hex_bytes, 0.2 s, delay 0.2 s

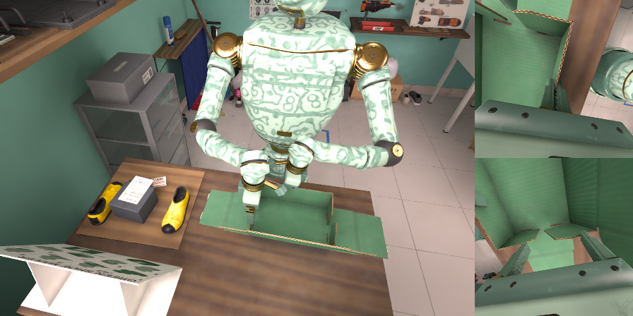R 41 732 519, 1 100 3, -19 3 -98, 96. L 159 765 620, -17 98 6, 20 -2 98, 3. Base. Camera 838, -1 70 71, 100 1 0

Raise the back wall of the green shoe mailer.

80D75481D80080081C213800800800800800800FFE800800800
